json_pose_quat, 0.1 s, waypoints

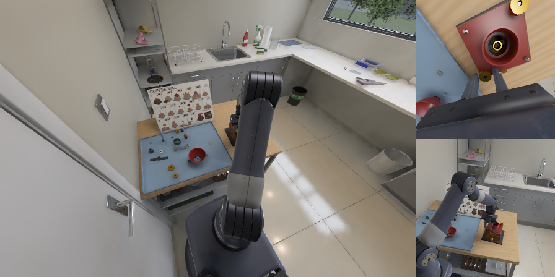R 502 -277 109, -1 0 -100, -24 -97 0, 33. Base. Camera 13 123 748, 60 -24 -76, -38 -93 0
{"arm": {"position": [0.502, -0.277, 0.109], "rotation": [0.001, -0.993, 0.118, 0.003], "gripper": 0.033}, "base": [0.000, 0.000, 0.000]}

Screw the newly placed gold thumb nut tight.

{"arm": {"position": [0.502, -0.277, 0.108], "rotation": [0.005, -0.993, -0.117, 0.003]}}
